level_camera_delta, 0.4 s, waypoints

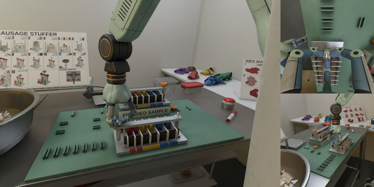R -74 271 424, -1 100 -2, 25 3 97, 18, tips 0 -18 132, 14 8 132, -14 8 132. Base. Camera 1225, 1 35 94, 100 -2 0

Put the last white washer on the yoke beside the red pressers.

R500506500500500500485t500502499i497498498m504498498 B500500500
